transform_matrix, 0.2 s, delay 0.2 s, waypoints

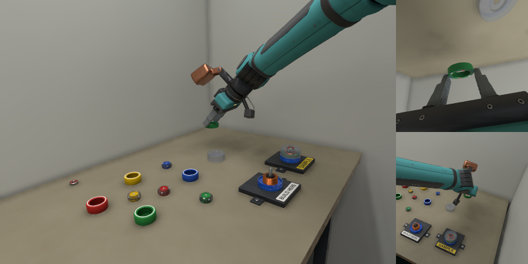R 627 -460 101, 67 -11 -73, 15 99 0, 48. Base. Camera 288 268 300, 46 -84 -28, -88 -46 -4
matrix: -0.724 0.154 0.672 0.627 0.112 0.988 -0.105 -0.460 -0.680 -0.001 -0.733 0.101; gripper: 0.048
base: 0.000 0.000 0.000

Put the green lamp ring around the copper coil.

matrix: -0.646 0.482 0.592 0.560 0.351 0.876 -0.330 -0.403 -0.678 -0.005 -0.735 0.101; gripper: 0.041
base: -0.001 0.000 0.000
